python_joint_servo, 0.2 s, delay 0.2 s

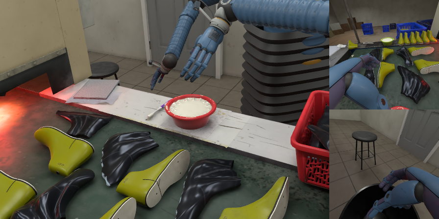R joints 56 61 -94 107 -155 87 -1, 615 -470 562, 50 -3 -87, -23 -97 -10, 60, tips 15 4 143, 24 78 142, 7 79 142, -9 31 71. L joints 109 78 -104 135 -136 85 -41, 622 400 1022, 53 -25 -81, -40 -92 2, 116, tips 15 50 122, 23 -135 125, 6 -135 125, -11 -135 120. Torso joints 331. Camera 887 1419 1452, -15 -86 -49, -97 21 -7
right.servo_j([0.986, 1.057, -1.643, 1.859, -2.706, 1.518, -0.017])
right.gripper.move(0.060)
right.move_thumb(0.015, 0.004, 0.143)
right.move_index(0.024, 0.078, 0.142)
right.move_middle(0.007, 0.079, 0.142)
right.move_ring(-0.009, 0.031, 0.071)
left.servo_j([1.907, 1.359, -1.819, 2.361, -2.369, 1.488, -0.713])
left.gripper.move(0.116)
left.move_thumb(0.015, 0.050, 0.122)
left.move_index(0.023, -0.135, 0.125)
left.move_middle(0.006, -0.135, 0.125)
left.move_ring(-0.011, -0.135, 0.120)
torso.move(0.331)

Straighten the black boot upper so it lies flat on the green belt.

right.servo_j([1.032, 1.100, -1.622, 1.938, -2.666, 1.572, -0.050])
right.gripper.move(0.070)
right.move_thumb(0.015, -0.001, 0.142)
right.move_index(0.024, 0.084, 0.142)
right.move_middle(0.007, 0.084, 0.142)
right.move_ring(-0.009, 0.031, 0.070)
left.servo_j([1.906, 1.359, -1.820, 2.362, -2.370, 1.487, -0.713])
left.move_thumb(0.015, 0.050, 0.121)
left.move_ring(-0.011, -0.135, 0.121)
